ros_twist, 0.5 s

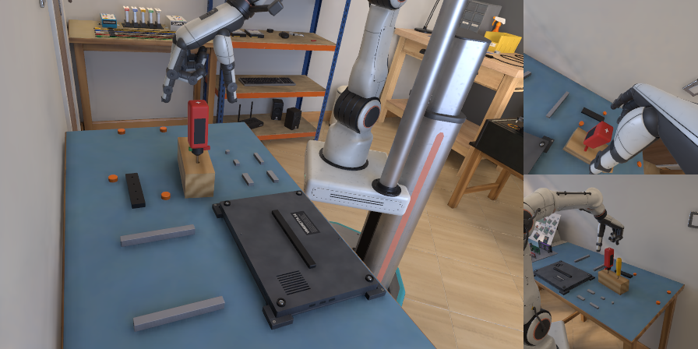R 483 370 1048, 0 2 -100, 92 39 1, 88, tips 21 -8 177, 26 140 179, 8 63 124, -14 57 94, -30 55 84. Base. Camera 294 1148 1345, 3 -85 -52, -99 -11 13

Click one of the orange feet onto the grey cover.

twist: {linear: {x: 0.002, y: 0.001, z: 0.004}, angular: {x: 0.00, y: 0.00, z: 0.00}}
gripper: {position: 0.095}
thumb: {thumb_x: 0.000, thumb_y: 0.011, thumb_z: 0.004}
index: {index_x: -0.006, index_y: -0.002, index_z: 0.002}
middle: {middle_x: 0.000, middle_y: -0.003, middle_z: -0.016}
ring: {ring_x: 0.000, ring_y: 0.000, ring_z: 0.000}
little: {little_x: 0.000, little_y: 0.000, little_z: 0.000}
cmd_vel: {linear: {x: 0.000, y: 0.000}, angular: {z: 0.000}}
